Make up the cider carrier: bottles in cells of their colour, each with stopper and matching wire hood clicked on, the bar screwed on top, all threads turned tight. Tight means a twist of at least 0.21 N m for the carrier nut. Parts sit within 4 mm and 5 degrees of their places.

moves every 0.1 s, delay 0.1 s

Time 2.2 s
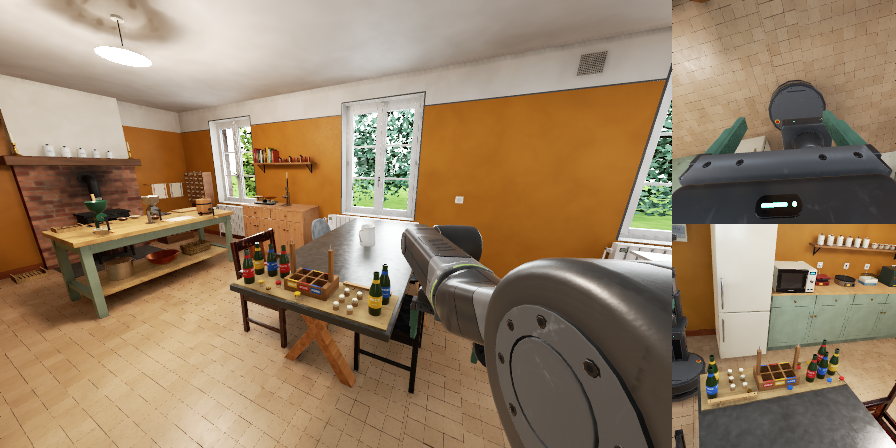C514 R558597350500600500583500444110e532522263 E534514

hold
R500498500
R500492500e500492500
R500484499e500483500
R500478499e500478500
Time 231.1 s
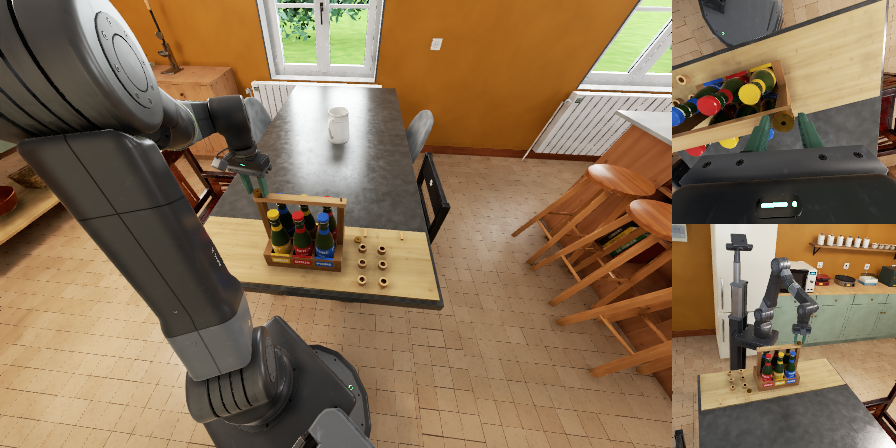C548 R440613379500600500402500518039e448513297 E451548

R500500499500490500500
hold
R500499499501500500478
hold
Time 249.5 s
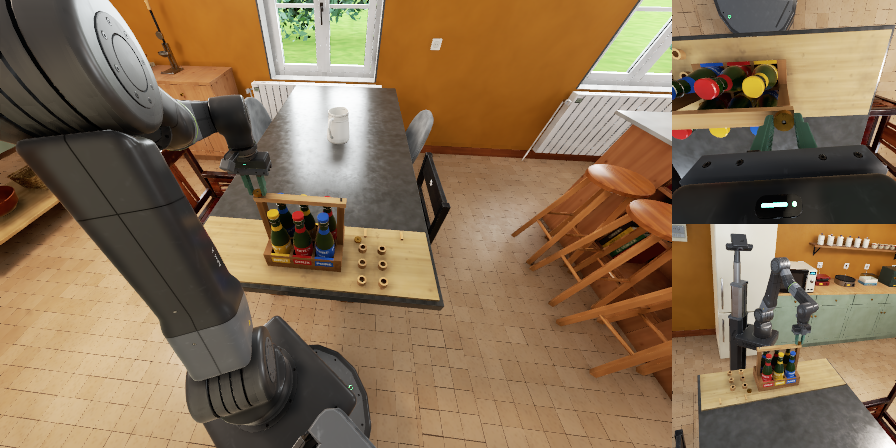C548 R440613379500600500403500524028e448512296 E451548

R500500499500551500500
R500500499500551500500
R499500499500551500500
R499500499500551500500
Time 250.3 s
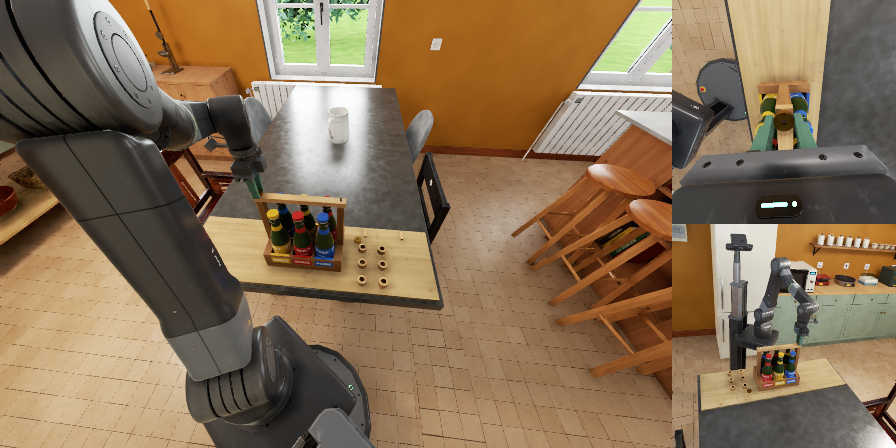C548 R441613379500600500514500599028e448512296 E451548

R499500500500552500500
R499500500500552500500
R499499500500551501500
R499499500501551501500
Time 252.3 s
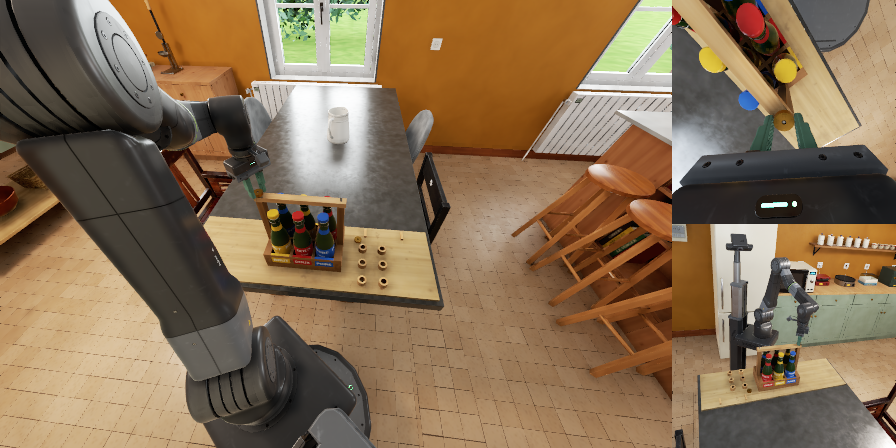C548 R440613379500600500438500422029e448512296 E451548

hold
R500499499500502500517
hold
hold
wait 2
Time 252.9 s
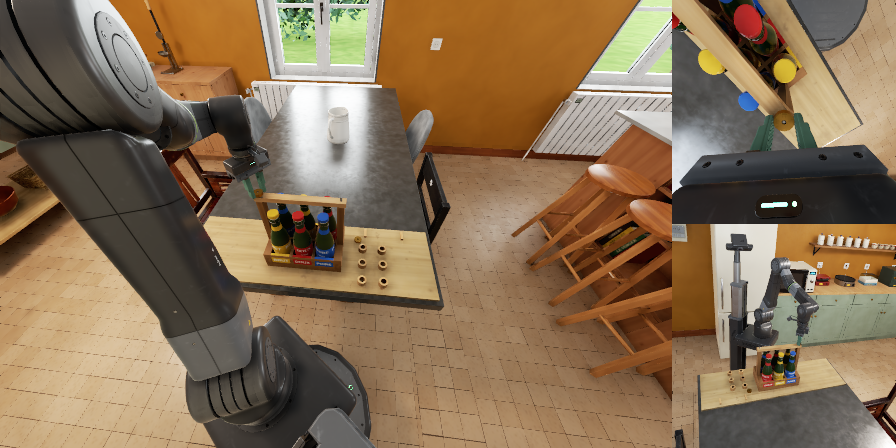C548 R440613379500600500437500422039e448513296 E451548

hold
hold
hold
R500493499
R500488499500496500500
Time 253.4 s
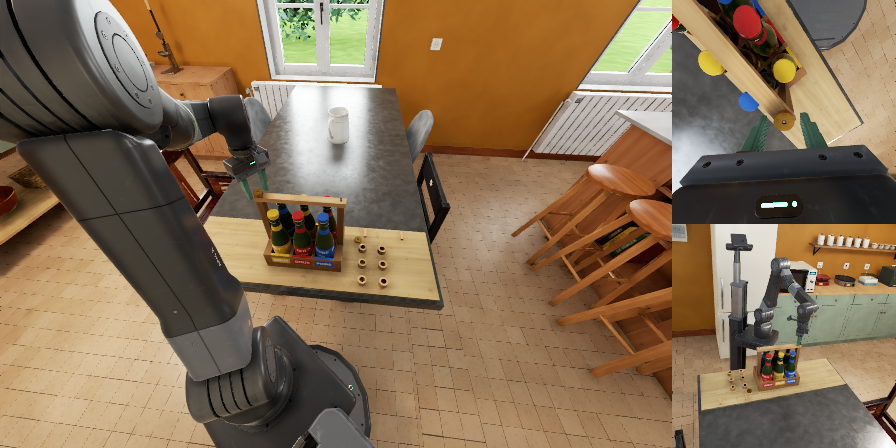C548 R440613379500600500436500423046e448512296 E451548

R500490499500478500500
R500496499500460500500
R500499499501452500500
R500500498501451500500
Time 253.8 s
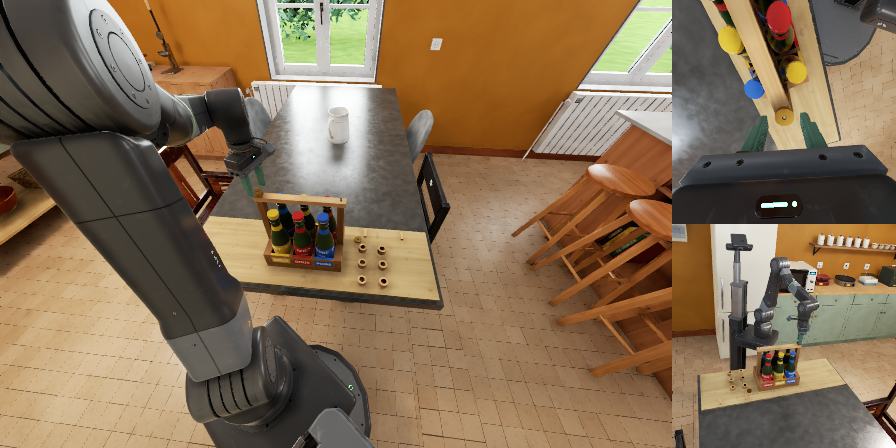C548 R440610379500600500472500404046e448512295 E451548

R500500498500450500500
R500499499500450500500
R500499500500450500500
R500499499500450500500
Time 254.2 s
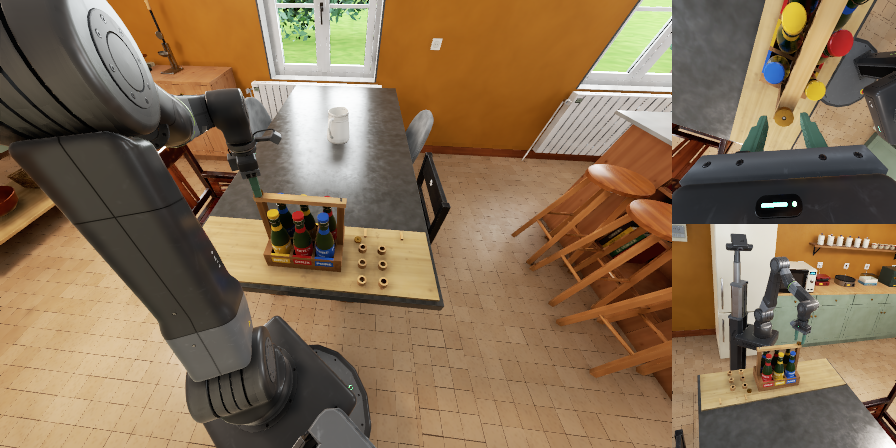C548 R440610379500600500546500411046e448512295 E451548

R500500499500450500500
R500500499500454500500
R500499499500471500500
hold
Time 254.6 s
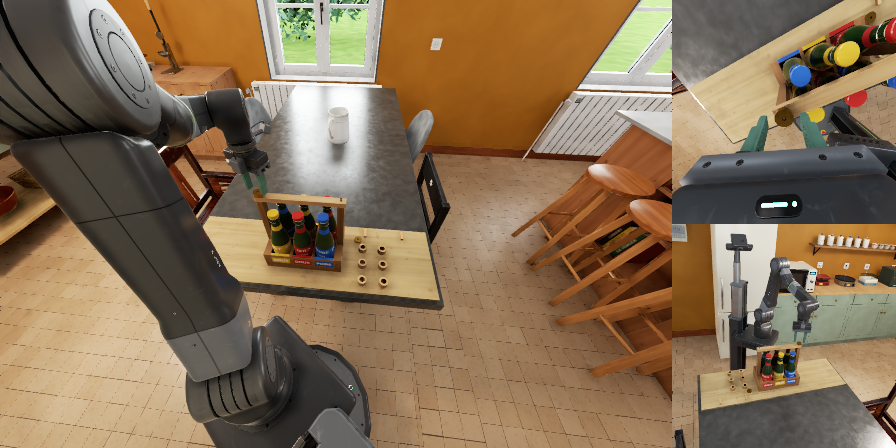C548 R441610379500600500593500464046e448512295 E451548

hold
hold
R507494511501498499500
R514490523502495499500
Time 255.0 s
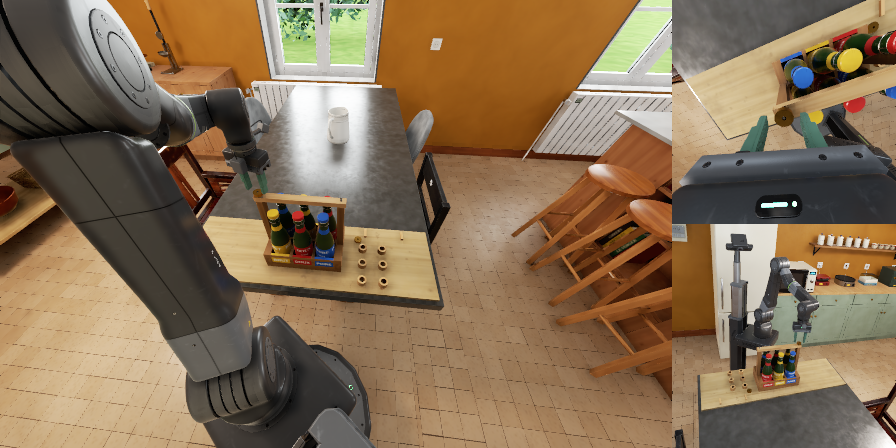C548 R442609381500600500594500466046e448512296 E451548

R522494527502491499500
R529501526503487499500
R536509524504485499500
R541514522505484499500
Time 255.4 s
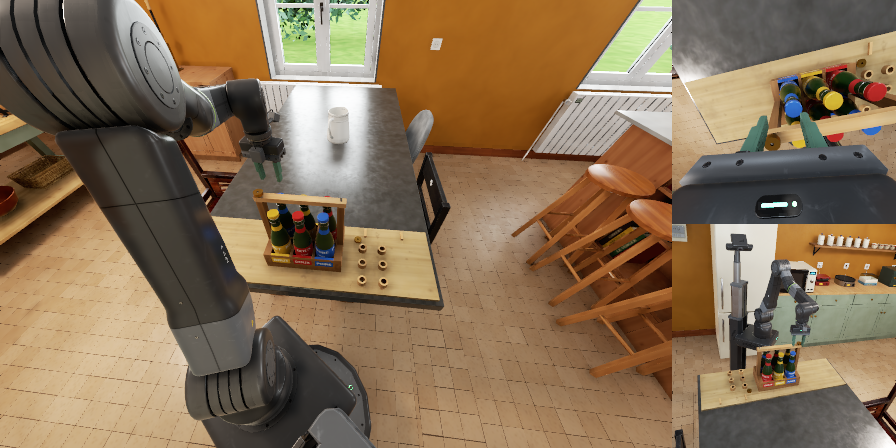C548 R454609393501600504599500484046e451515304 E451548

R543517520505483500500
R543519518505483500500
R543520517506483500500
R543521515506483500500
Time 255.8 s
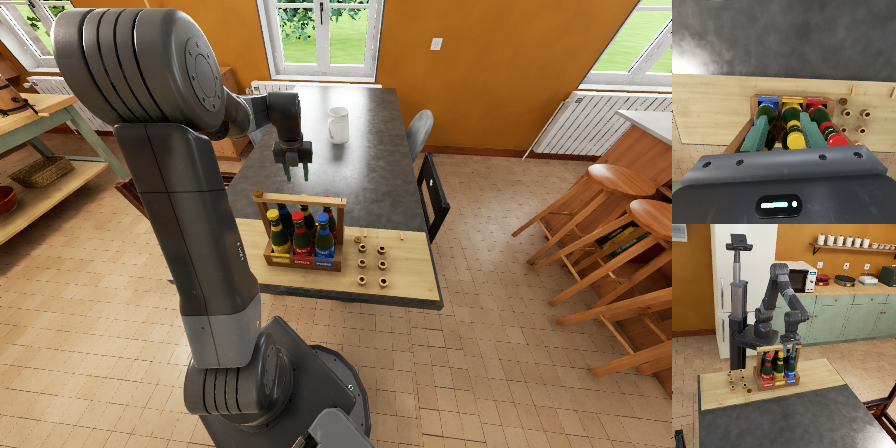C548 R470617401499599511600501507046e455518311 E451548

R543521514505483500500
R543521513505483500500
R543522510505483501500
R543523507505483501500
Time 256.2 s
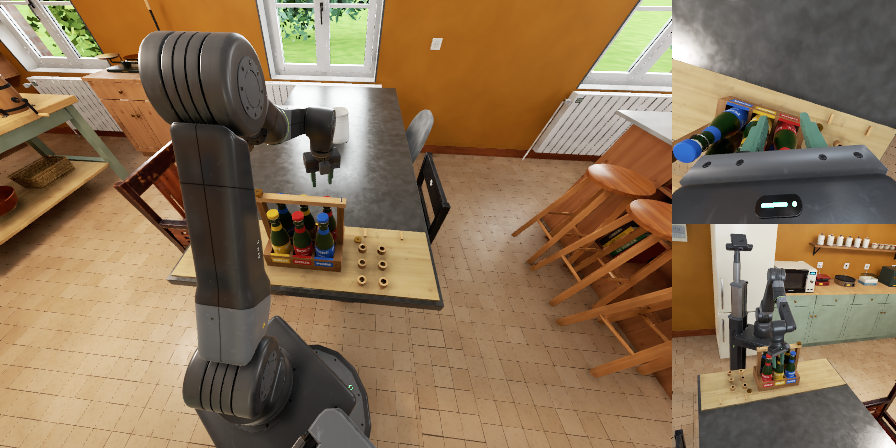C548 R490626407494598517595500532046e464523319 E451548

R543523502504483501500
R543523496504483502500
R538521486504483502500
R532520476504484502500
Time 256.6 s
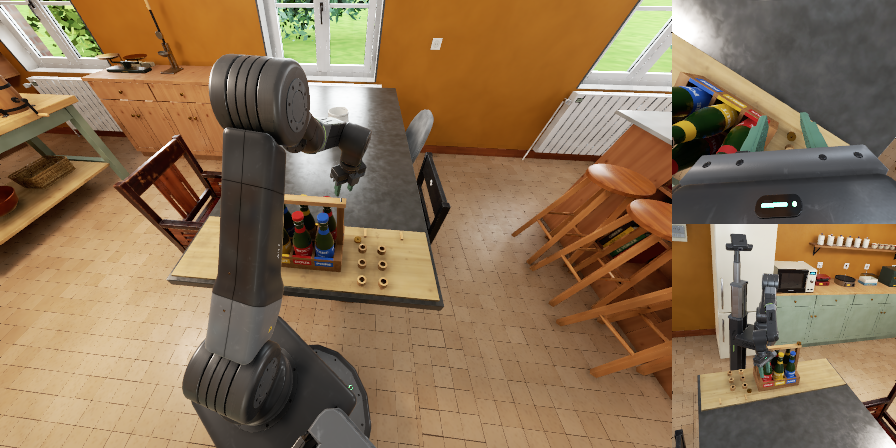C548 R510638406485597521581501558046e479530327 E451548

R524522468504484502500
R518526466503484502500
R513534470503484503500
R509542477503485503500
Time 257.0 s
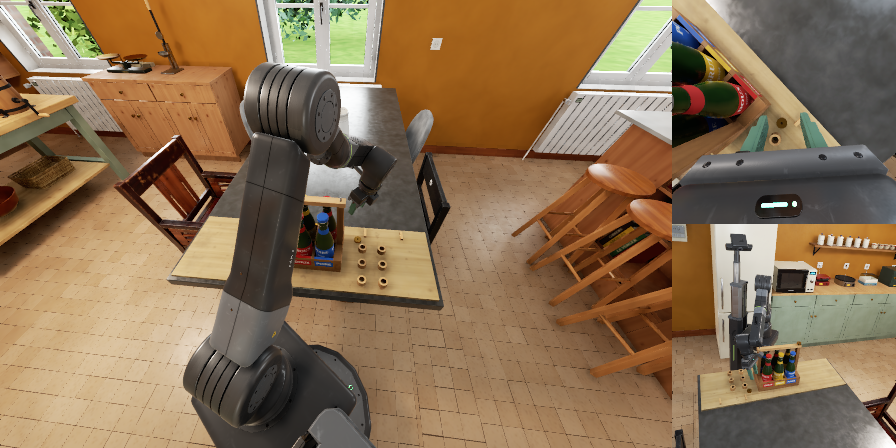C548 R519648394477595521567500574046e486531326 E451548

R506547485502490502500
R503548491
R501540495
R500529497
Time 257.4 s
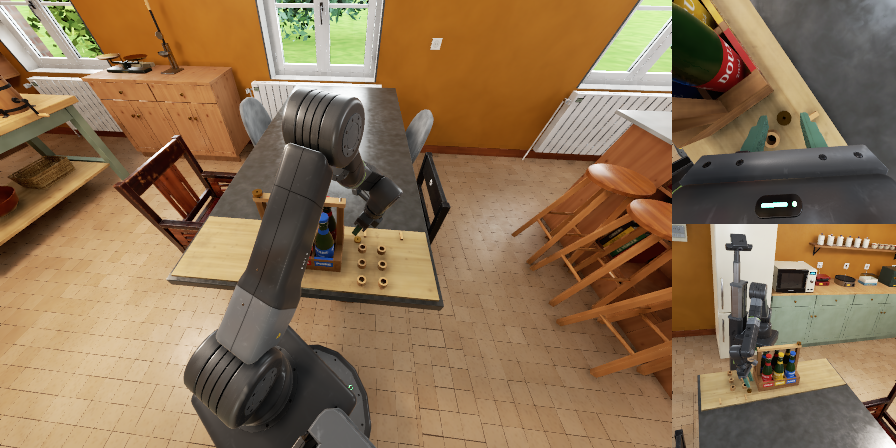C548 R521670388471594520558500582046e496543334 E451548

R499515498
R499505499
hold
hold
hold
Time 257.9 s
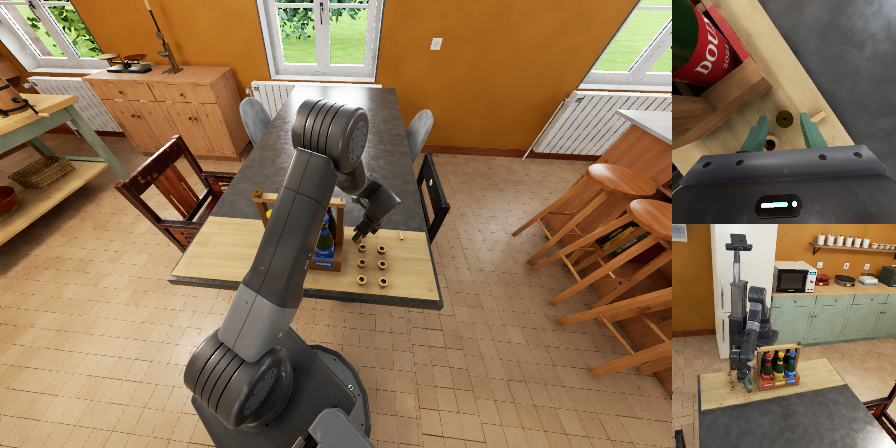C548 R521675388472594520558500581046e498545336 E451548

hold
R499499501
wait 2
R499499499
hold
R499501499
R499509499
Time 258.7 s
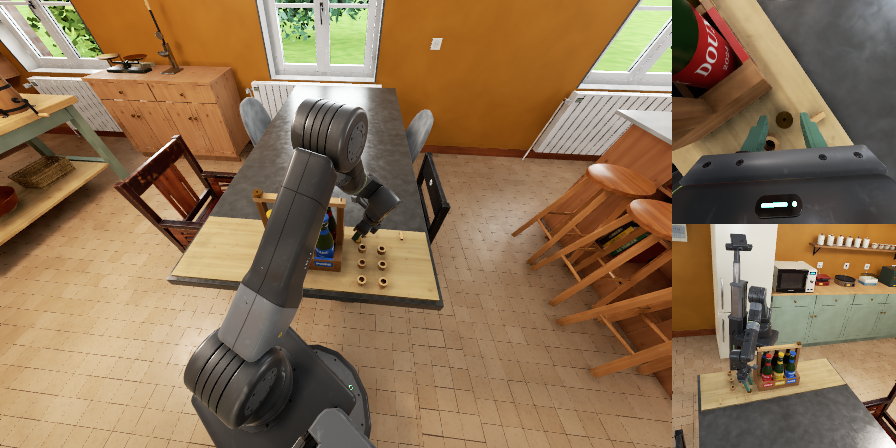C548 R521675388472594520558500581046e497545336 E451548

R499516499
R499518499
R499515499
R500509499
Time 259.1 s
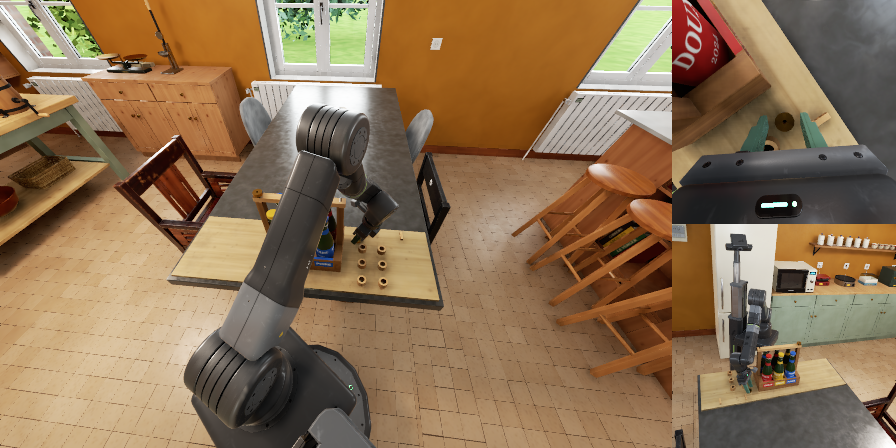C548 R521681388472594520558500581046e499550339 E451548

hold
hold
R499499500500500499470
hold
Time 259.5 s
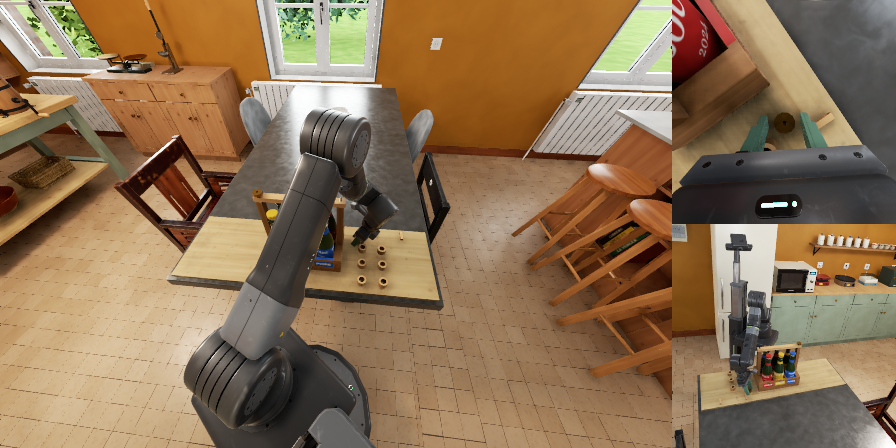C548 R521683388472594520558500581046e500550339 E451548

R499499499
hold
hold
hold
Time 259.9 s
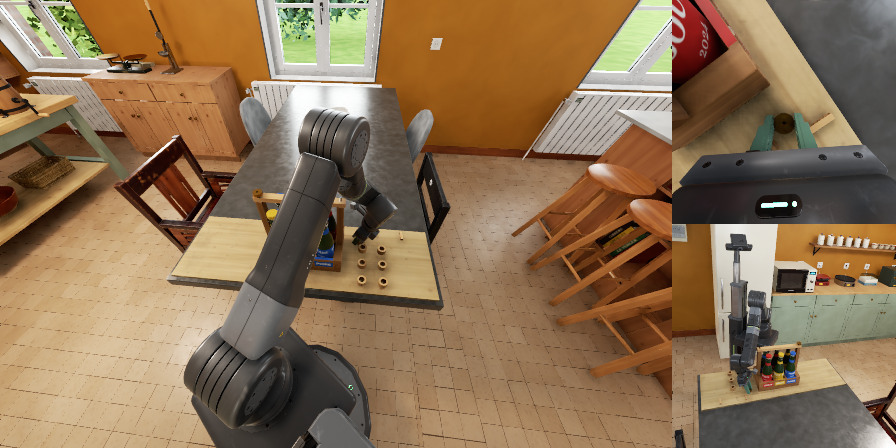C548 R521683388473594520558500581029e499550339 E451548

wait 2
R499482500
R499464500
R499452499
R499448499
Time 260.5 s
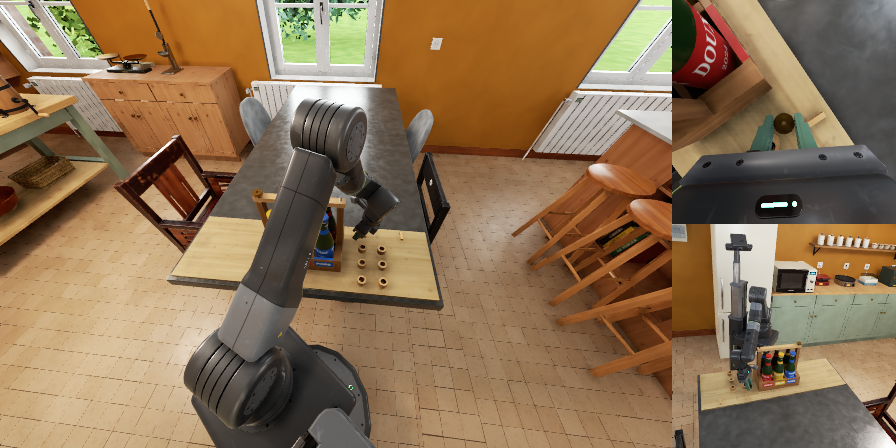C548 R521670388473594520558499581029e496542333 E451548

R500446499499503501500
R499446500500507501500
R499447500500512500500
R499448499500516500500
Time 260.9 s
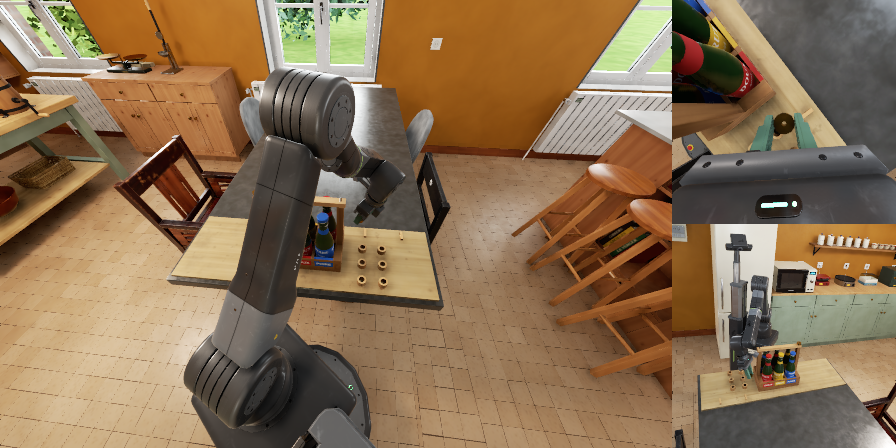C548 R521649388474594522564500577029e491532325 E451548

R499449499500518500500
R499449500500518500500
R499449500500518500500
R499449500500518500500
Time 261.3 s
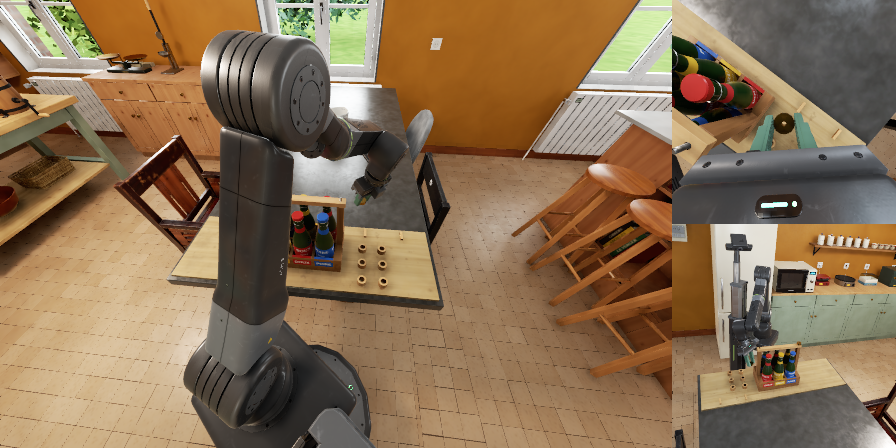C548 R521624388482594529584500554029e481520309 E451548

R498449500500519500500
R497450499500518500500
R491456495500517500500
R484463490500516500500
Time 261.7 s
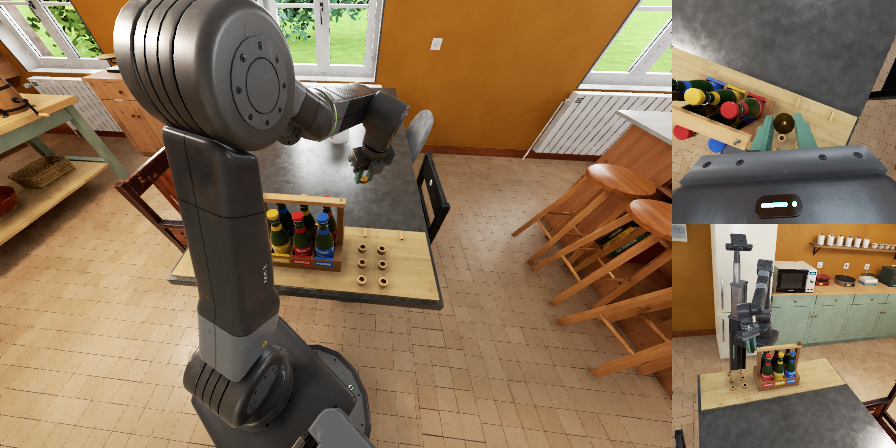C548 R519602388491594533596500528029e473514298 E451548

R478471482500515500500
R475480476500515501500
R473495474500515501500
R474508476500514500500
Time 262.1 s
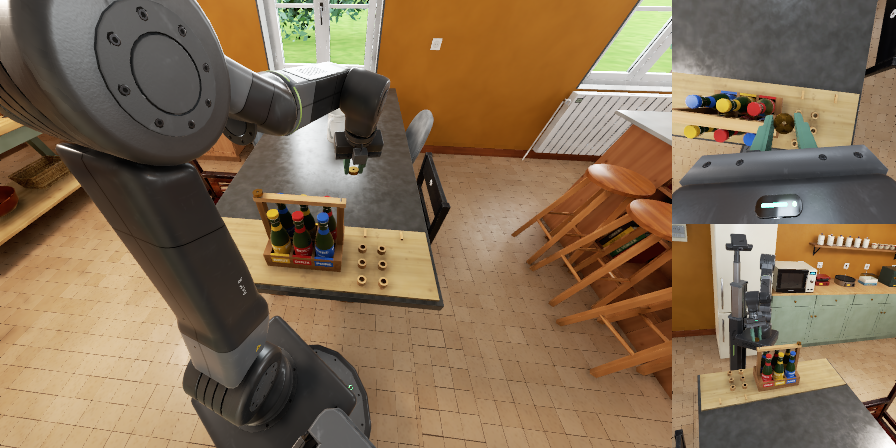C548 R509594378498594534600500505029e464509283 E451548

R481517482500512500500
R489520489500510500500
R495513496
hold
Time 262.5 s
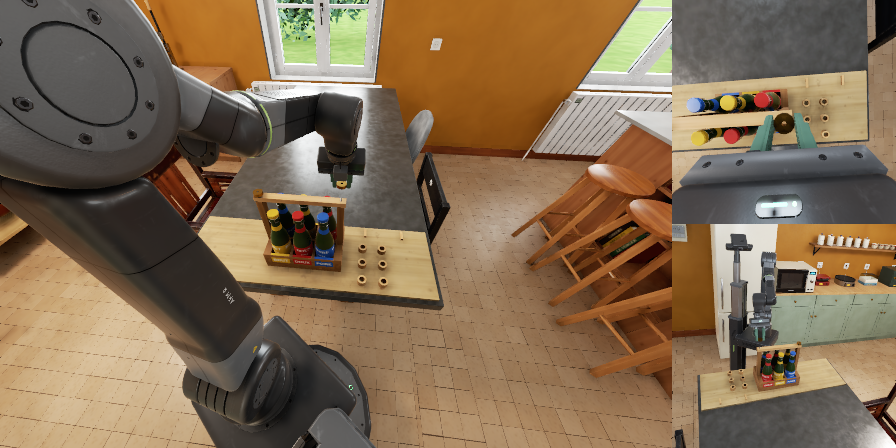C548 R504601373503594534600500491029e462508279 E451548

R499499499500500500500
hold
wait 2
R499508500
R499516501
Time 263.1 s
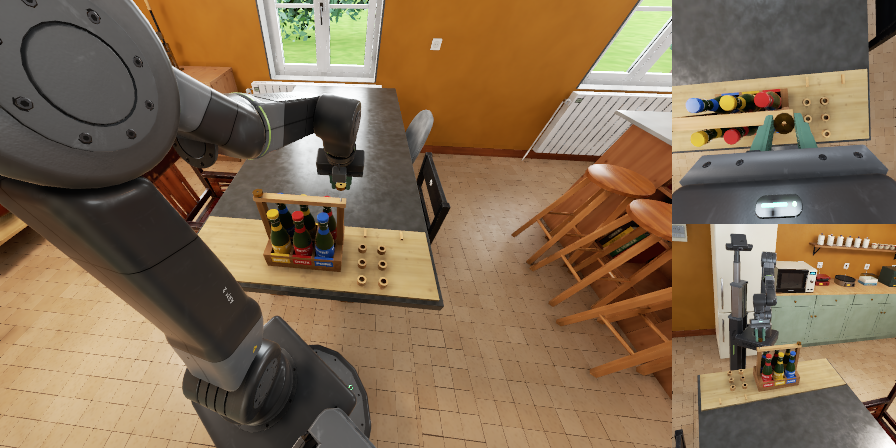C548 R504601373503594534600500491029e461508279 E451548

R500519501
R500518500
R499515499
R499511498
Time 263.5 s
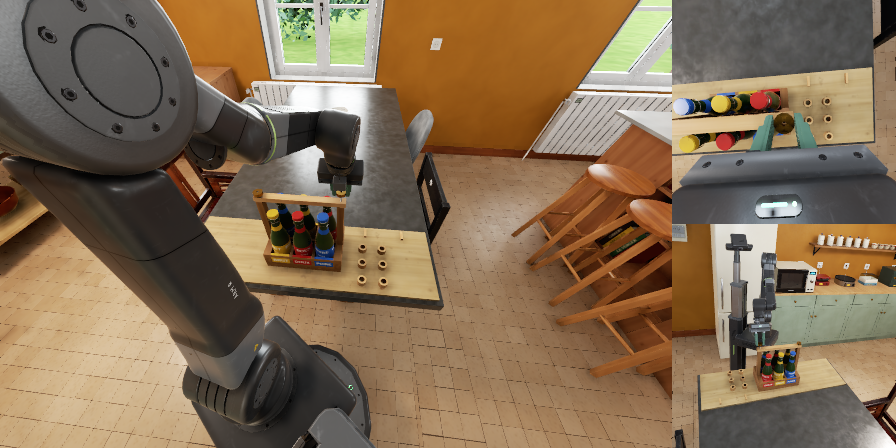C548 R504609374503594534600500491029e463509283 E451548

R499506499
hold
hold
hold
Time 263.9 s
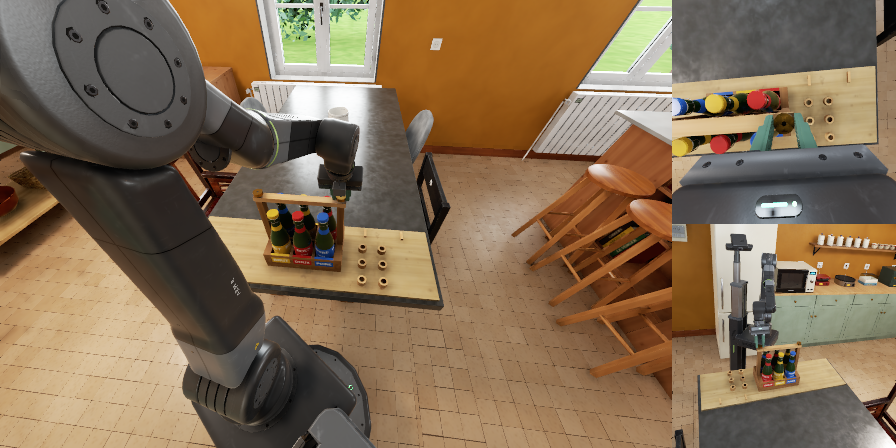C548 R504612374503594534600500491029e463509284 E451548

R499500499500502500500
R499500500500508500500
R499500500500515500500
R499500499501518500500
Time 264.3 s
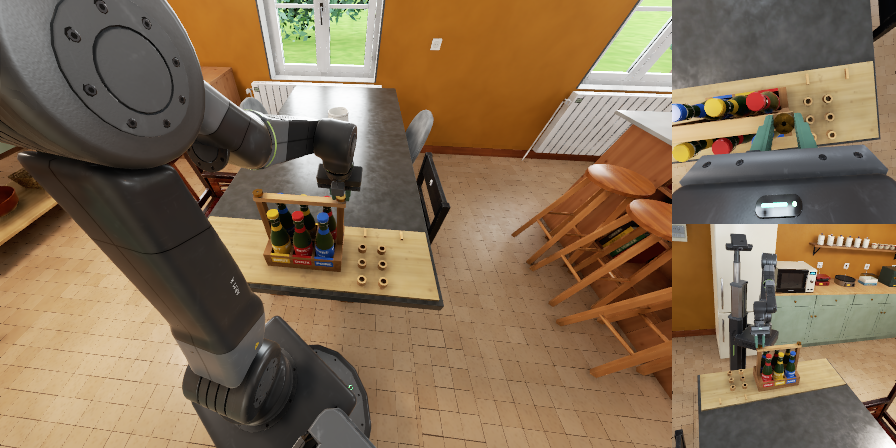C548 R504612374506594533598500483029e463509284 E451548

R499500499500518500500
R499500499500518500500
R499500499500518500500
R499500500500518500500
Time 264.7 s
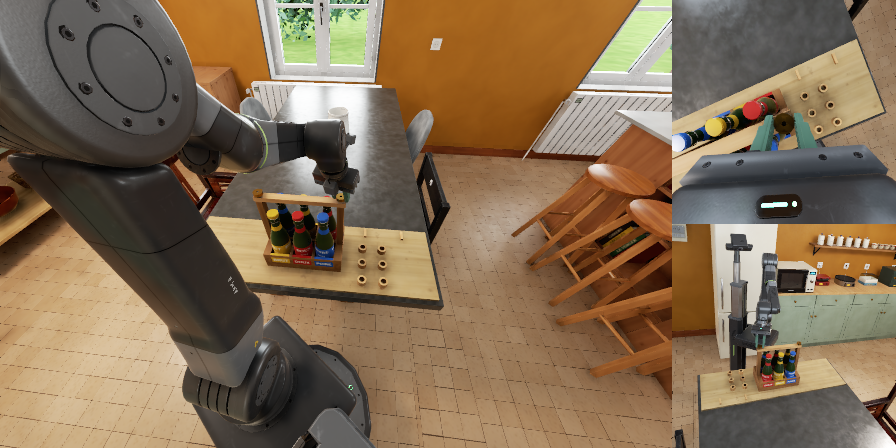C548 R504612374515594531590500456029e462509284 E451548

R499500500500518500500
R499500500500518500500
R499500500500519500500
R499500500500519500500
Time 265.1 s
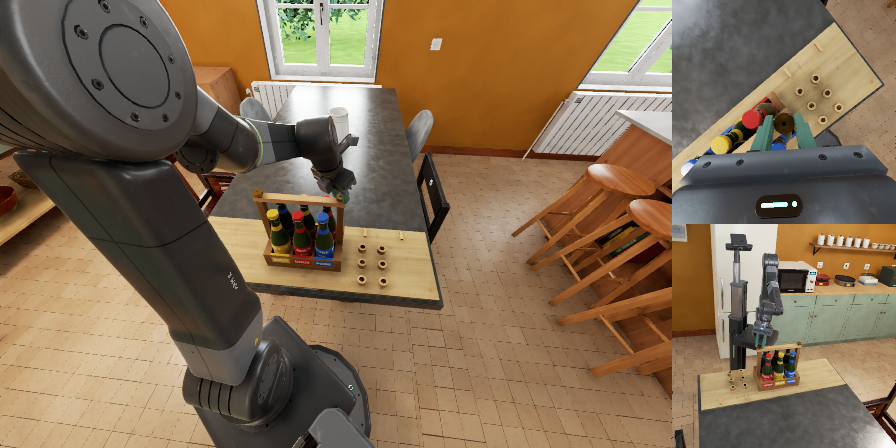C548 R504612373523594525574500433029e461509286 E451548

R498500500500518500500
R498500500500518500500
R498500500500518500500
R498500500500518500500
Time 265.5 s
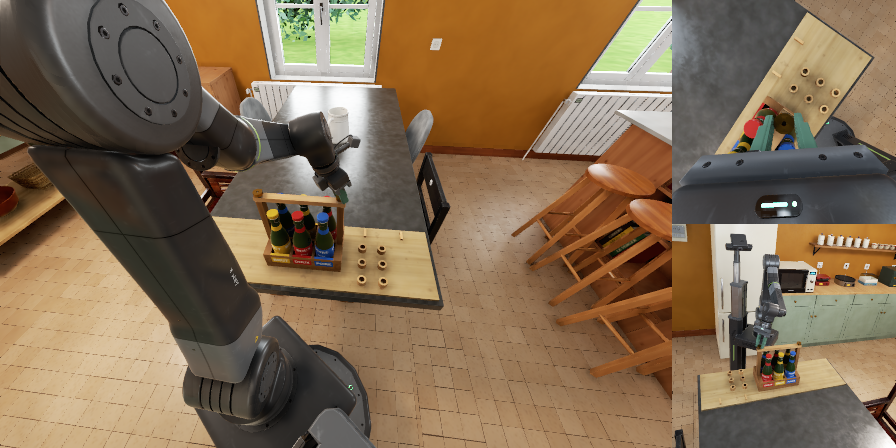C548 R504612373529594518553500415029e460510288 E451548

R498500500500518500500
R498500500500518500500
R498500500501518500500
R498500500501518500500
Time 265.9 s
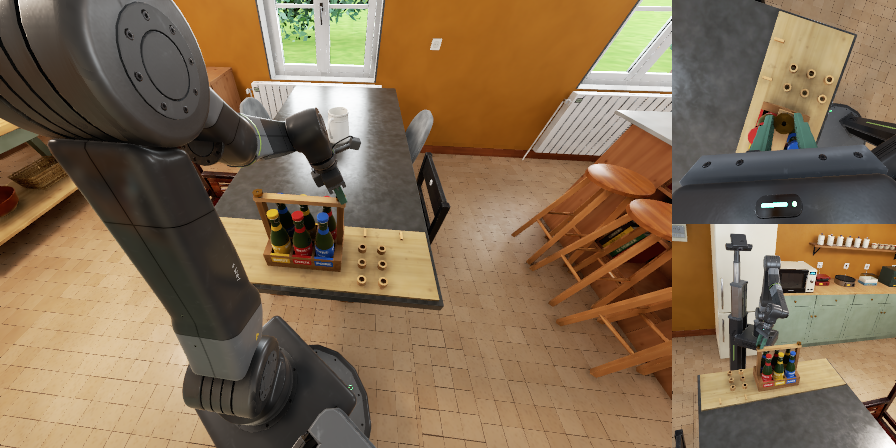C548 R504612373533594509527500404029e460511292 E451548

R498500500500518500500
R498500500500518501500
R498500501501518501500
R498500501501518500500
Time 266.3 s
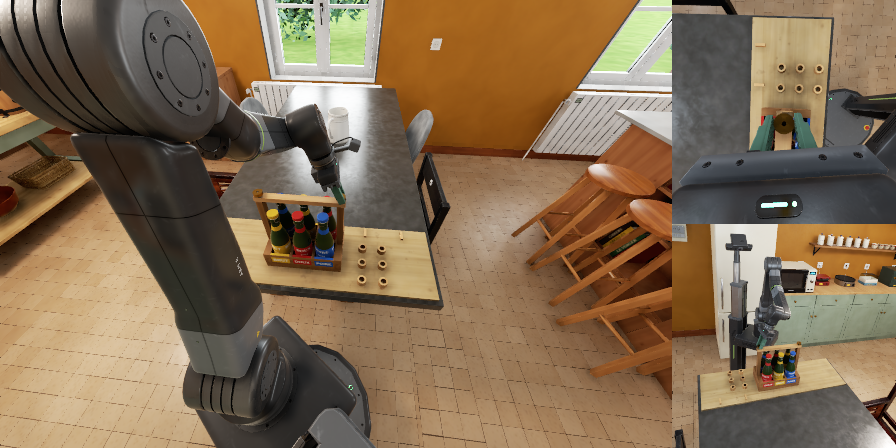C548 R504612373534594500500500400029e460512296 E451548

R498500501500518500500
R498500501501518500500
R498500501501518500500
R498500501501519500500
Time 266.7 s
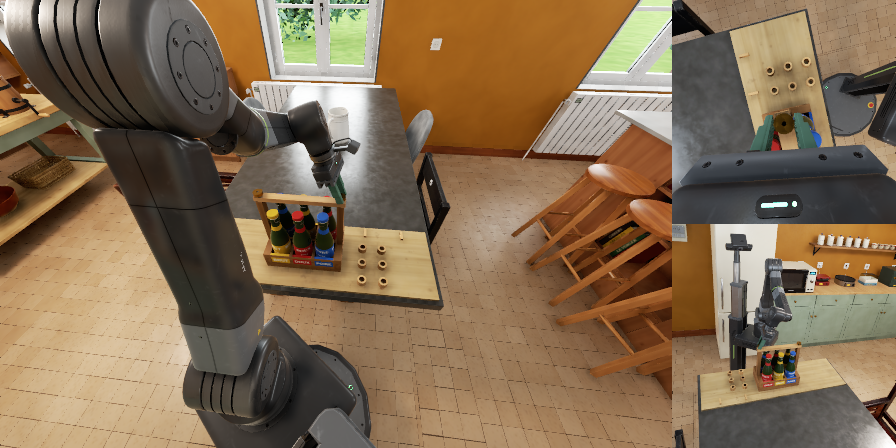C548 R504612372533594489469500405029e461514302 E451548

R498500501501519500500
R498500501501518500500
R498500501501518500500
R498500502501518500500
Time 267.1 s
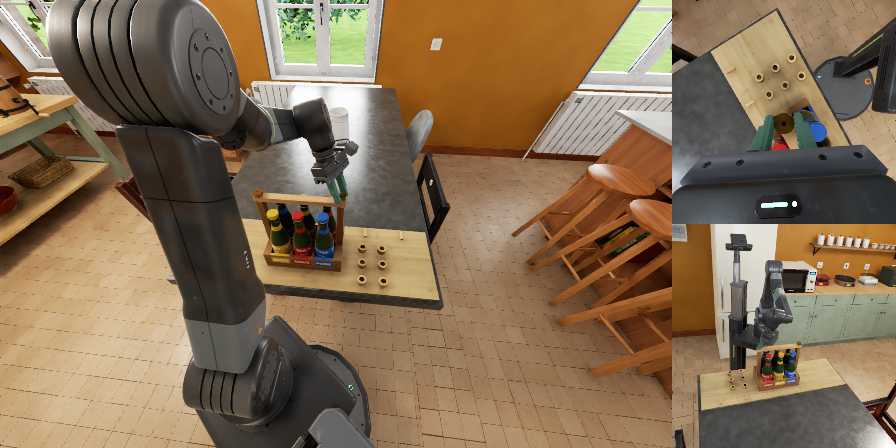C548 R504612372529594481447500415029e462515305 E451548

R498500502501517500500
R498500502501510500500
hold
hold
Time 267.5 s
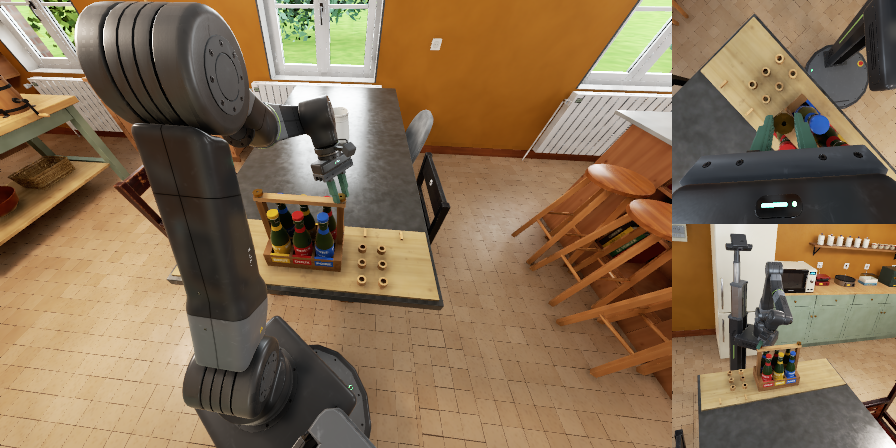C548 R504612372525594476431500427029e463517308 E451548

R498500502501500500511
hold
hold
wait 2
R500499498502500502500
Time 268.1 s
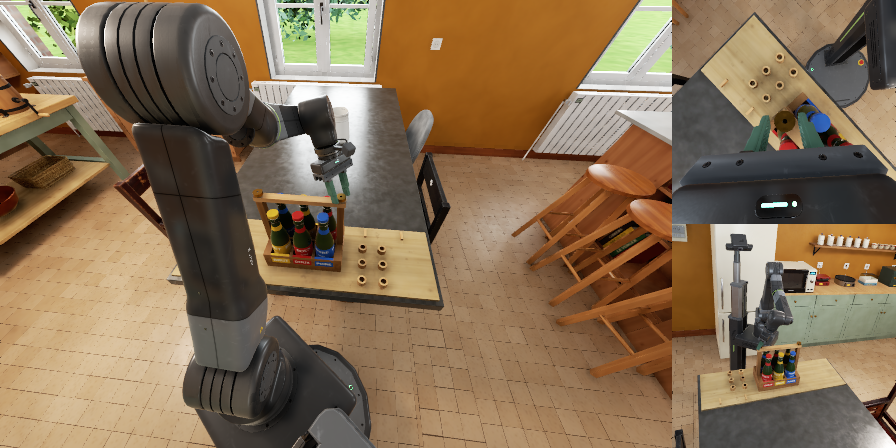C548 R504613373525594476431500427040e463517308 E451548

R500499498503500503500
R500499499503500503500
R499500500503500503500
R499500499503500504500
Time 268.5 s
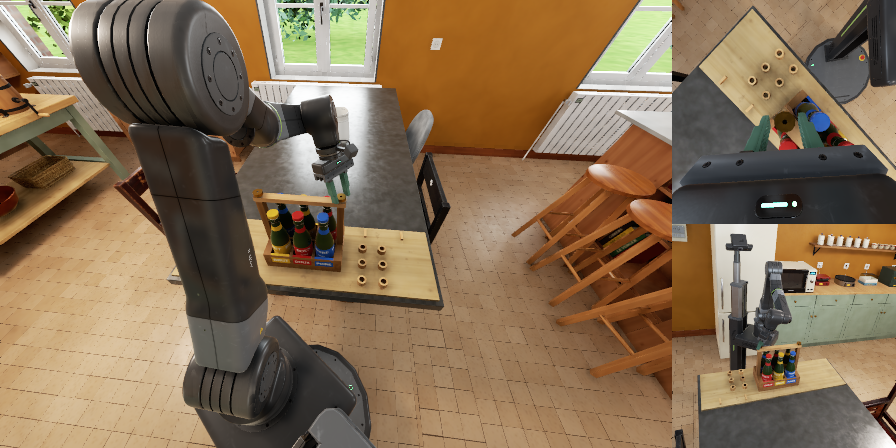C548 R504613373522596480431500427040e463516306 E451548

R499500498503500504500
R499500499504500503500
R499500499504500503500
R500499499503500503500
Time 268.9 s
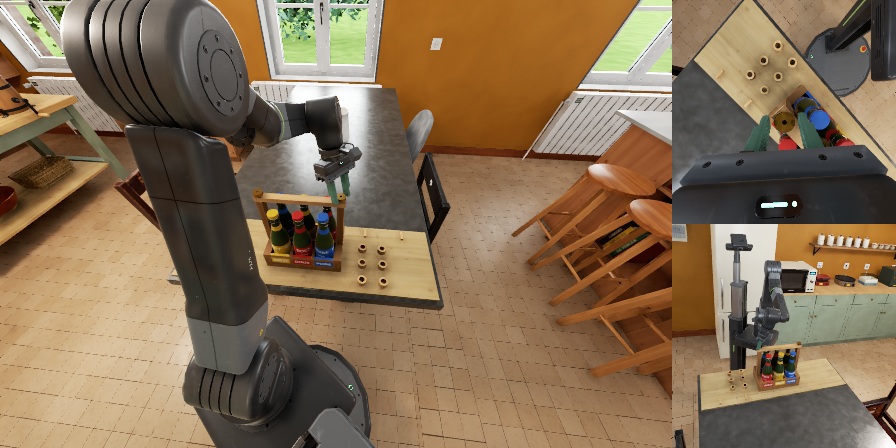C548 R504613373517597484431500427040e464515304 E451548

R500499500503500503500
R499499500503500503500
R499500499503500503500
R500500499503500503500
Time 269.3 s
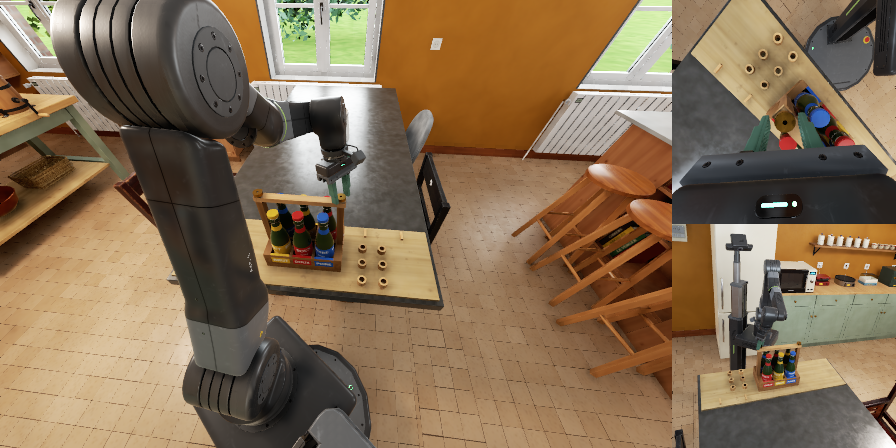C548 R504613373512599489431500427040e465514303 E451548

R500500499503500504500
R499499499504500504500
R499499499504500503500
R499499499503500503500
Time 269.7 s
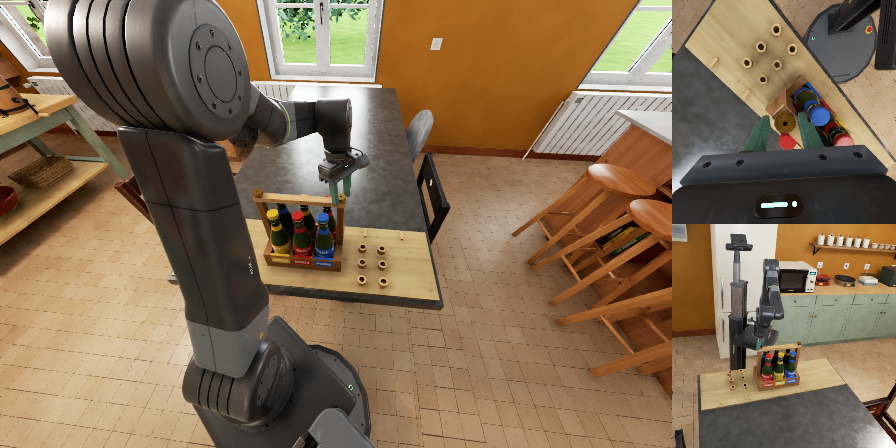C548 R504613373506600494431500427040e465514300 E451548

R499500499503500503500
R499500499503500503500
R499500499503496503500
R499500499502477502500
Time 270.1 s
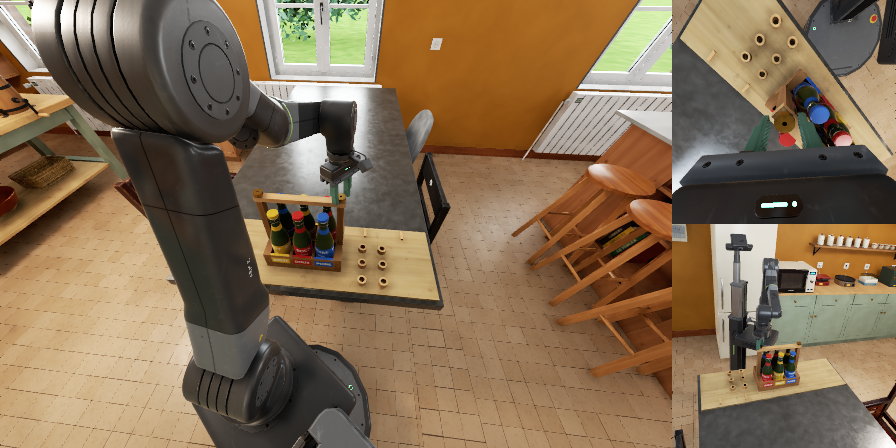C548 R504613373502600498431500427040e466513299 E451548

R499499499500457501500
R499499499500447500500
R500500500500445500500
R500499499500445500500
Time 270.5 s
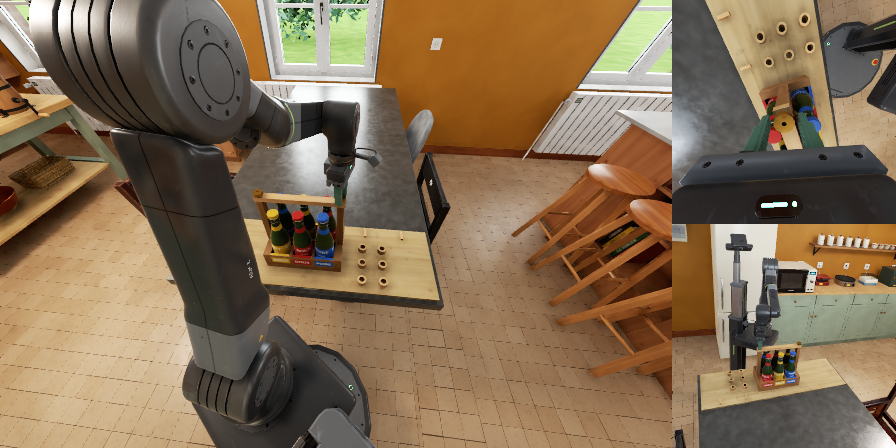C548 R504613373500600500479500402040e466513298 E451548

R499499499500446500500
R499499499500446500500
R499500499500445500500
R499500499500445500500
